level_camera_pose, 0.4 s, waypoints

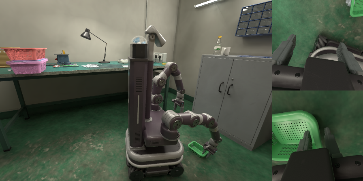R 664 929 898, -13 98 17, 56 21 -80, 31. L 447 611 1152, -1 100 -1, 31 0 -95, 94. Base. Camera 963, 1 32 95, 100 -2 0
R666732474487598517556521420031 L612653538499600499531500405094 B500500500

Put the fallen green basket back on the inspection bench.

R666732474488598517556521420021
